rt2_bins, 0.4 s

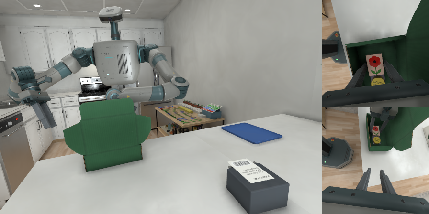R 550 -253 1108, 19 38 -91, 98 0 20, 35. L 550 51 962, 0 0 -100, 97 25 0, 65. Base. Camera 1303 222 1325, -97 5 -22, 6 100 -6

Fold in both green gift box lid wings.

0 128 128 128 128 128 128 186 128 128 186 128 128 128 126 128 128 128
